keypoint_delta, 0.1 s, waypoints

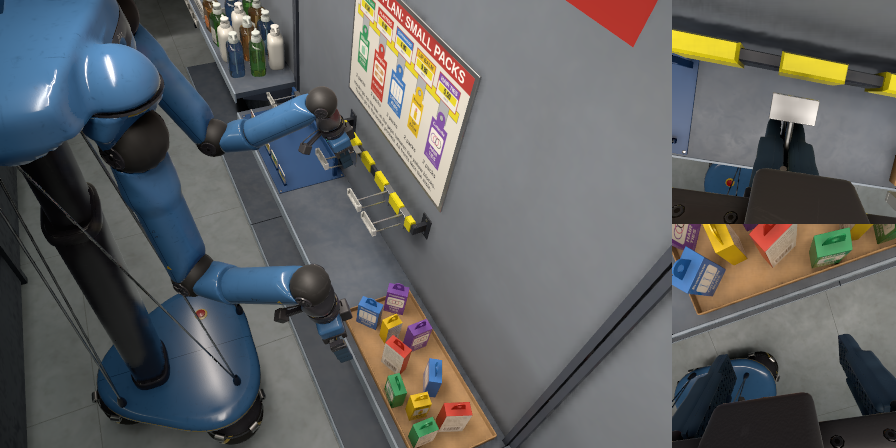R 50 1001 544, 28 96 7, 25 0 -97, 94. L 68 949 1042, 31 94 13, 39 0 -92, 8. Base. Camera 1988, 3 76 65, 100 -4 0

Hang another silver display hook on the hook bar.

R500500501500500500500500500 L523479451493501505499501491 B500500500
